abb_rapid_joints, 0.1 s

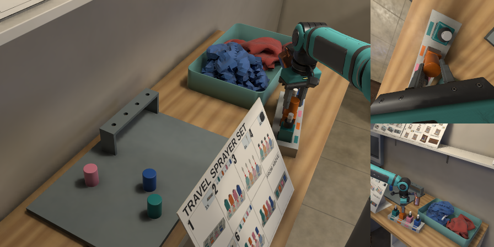R joints 46 -4 110 0 74 -14, 443 -390 122, 0 0 -100, 53 85 0, 36. Base. Camera 78 595 824, 49 -61 -63, -75 -66 5
MoveAbsJ [45.6,-3.8,110.0,-0.1,73.8,-13.6], vmax, fine, tool0;
g_MoveTo 35.6;
Set_base [0.0,0.0,0.0];

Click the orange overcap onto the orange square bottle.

MoveAbsJ [45.6,-4.0,109.2,-0.1,74.8,-13.5], vmax, fine, tool0;
g_MoveTo 24.9;
Set_base [0.2,0.0,0.0];
